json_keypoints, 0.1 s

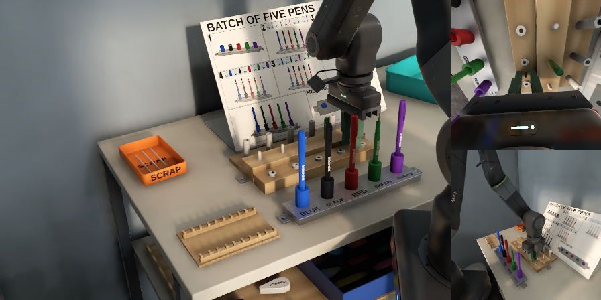R 241 -352 43, 0 1 -100, 62 -78 -1, 18. Camera 257 629 550, 22 -85 -47, -97 -21 -7
{"arm": {"points": [240.6, -353.6, 163.3, 229.0, -337.8, 43.5, 252.4, -367.1, 43.2]}}

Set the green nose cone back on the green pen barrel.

{"arm": {"points": [240.5, -352.7, 159.8, 229.0, -337.1, 39.9, 252.3, -366.6, 39.7]}}
